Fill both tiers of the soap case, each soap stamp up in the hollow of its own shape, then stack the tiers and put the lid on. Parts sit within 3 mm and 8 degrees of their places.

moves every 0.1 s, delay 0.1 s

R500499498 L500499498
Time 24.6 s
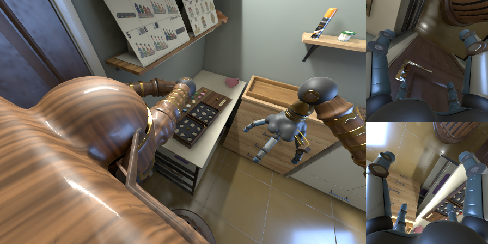C549 R596628329500600500432500574196t500390679i609500679m500609679r391500679e642599246 L406647352500600500568500426196t500610679i610500679m500390679r390500679e501593386 E547549

Ri503500499r497500499
Ri513500494r487500494
Ri523500489r477500489
Ri530500482r470500482
Ri521500487r479500487
Ri513500489r487500489
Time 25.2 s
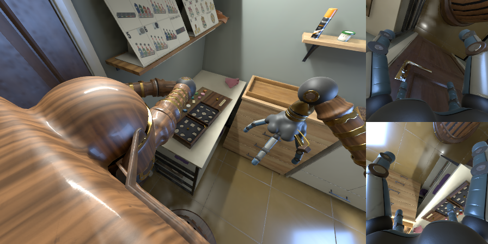C549 R596627329500600500432500574196t500390679i640500663m500609679r360500663e642599246 L406647352500600500568500426196t500610679i610500679m500390679r390500679e501593386 E547549

Ri506500495r494500495
hold
hold
B500499501
B502497505
B503493511
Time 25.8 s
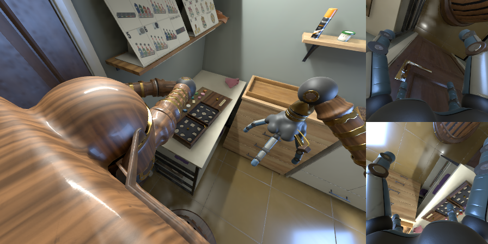C549 R596627329500600500432500574196t500390679i646500657m500609679r354500657e642599246 L406647352500600500568500426196t500610679i610500679m500390679r390500679e501593386 E547549

B505490516
B507486521
B508483526
B509480532
B511478536
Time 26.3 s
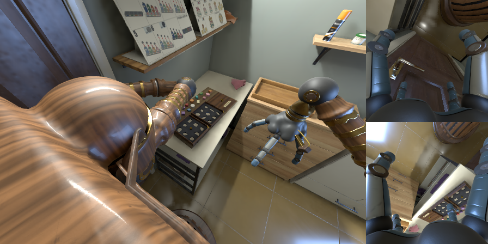C549 R596627329500600500432500574196t500390679i646500657m500609679r354500657e643599246 L406647352500600500568500426196t500610679i610500679m500390679r390500679e502593385 E547549

B513475541
B515471546
B516468550
B517467554
B519464558
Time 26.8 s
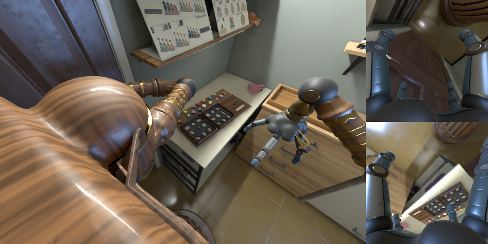C549 R596627329500600500432500574196t500390679i646500657m500609679r354500657e643599246 L406647352500600499568500426196t500610679i610500679m500390679r390500679e502593385 E547549

B520462561
B521460565
B522458569
B524456572
B525454574
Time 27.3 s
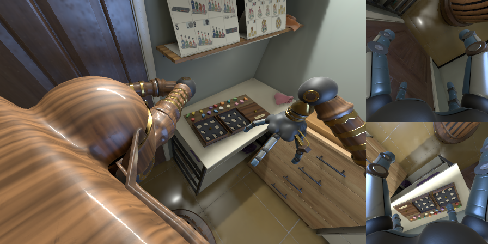C549 R596627330500600500432500574196t500390679i646500657m500609679r354500657e642599246 L406647353500600500568500426196t500610679i610500679m500390679r390500679e502593386 E547549

B525453576
B526452578
B527451580
B527450582
B527450582
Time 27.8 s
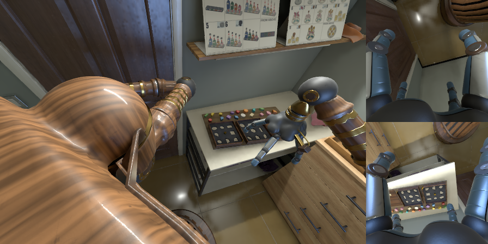C549 R596627330500600500432500574196t500390679i646500657m500609679r354500657e642599246 L406647353500600500568500426196t500610679i610500679m500390679r390500679e502593386 E547549

B528449583
B528449584
B528449584
B528449583
B528449582
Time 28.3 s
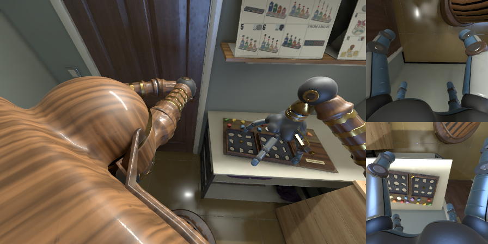C549 R596627330500600500432500574196t500390679i646500657m500609679r354500657e642599246 L406647353500600500568500426196t500610679i610500679m500390679r390500679e501593386 E547549

B528450582
B527450581
B526451579
B525453576
B525455574
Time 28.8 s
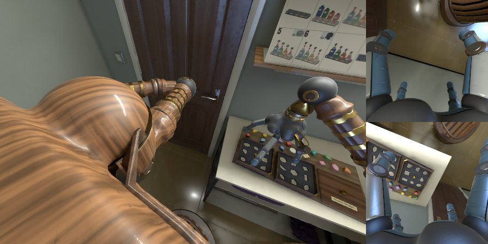C549 R596627330500600500432500574196t500390679i646500657m500609679r354500657e644599250 L406647353500600500568500426196t500610679i610500679m500390679r390500679e499593385 E547549

B524456572
B523457570
B522459566
B520461562
B519464559
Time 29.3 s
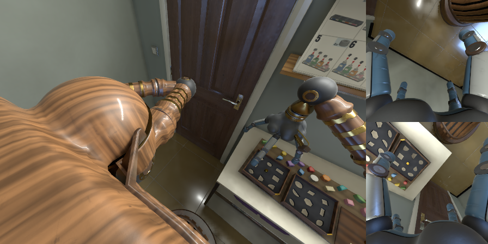C549 R596627330500600500432500574196t500390679i646500657m500609679r354500657e642599246 L406647353500600500568500426196t500610679i610500679m500390679r390500679e501593386 E547549

B518466556
B516468551
B514471546
B513474542
B512477538
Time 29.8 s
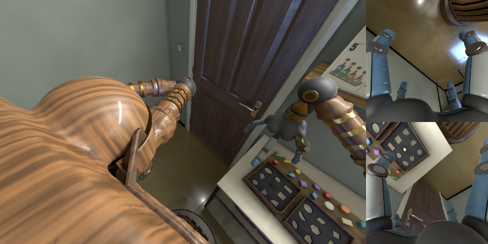C549 R596627330500600500432500574196t500390679i646500657m500609679r354500657e643599248 L405647353500600500568500426196t500610679i610500679m500390679r390500679e500593385 E547549

B510480533
B508482527
B507485522
B506489517
B504493512
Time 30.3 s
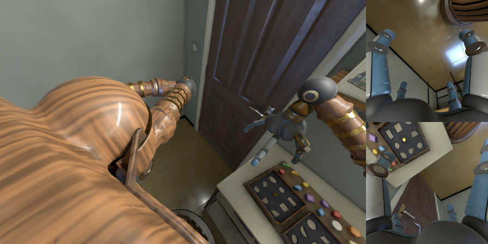C549 R595627330500600500432500574196t500390679i646500657m500609679r354500657e642599247 L405647353500600500568500426196t500610679i610500679m500390679r390500679e501593386 E547549

B502496507
hold
hold
hold
hold
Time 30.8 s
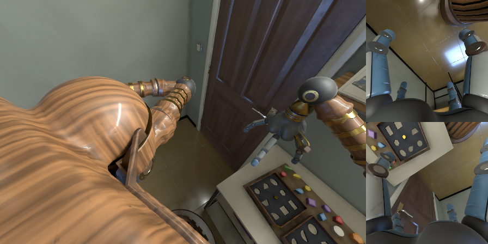C549 R596627329500600500432500574196t500390679i646500657m500609679r354500657e642599246 L405647352500600500568500426196t500610679i610500679m500390679r390500679e501593386 E547549

hold
E496500
E481500
E456499
E426499
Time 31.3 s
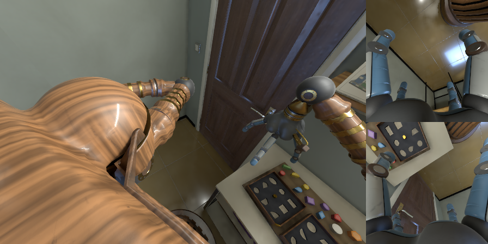C549 R593627332500600500431500572196t500390679i646500657m500609679r354500657e642599249 L403647350500600500569500428196t500610679i610500679m500390679r390500679e498593386 E546549

E397498
E373498
E355497
E344497
E340497
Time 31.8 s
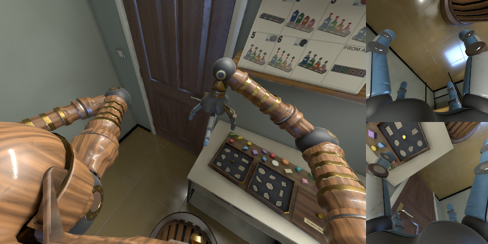C548 R525628366500600500403500524196t500390679i646500657m500609679r354500657e610599323 L354647280500600500597500476196t500610679i610500679m500390679r390500679e415593361 E514548

E345498
E358498
E378498
E403498
E434499
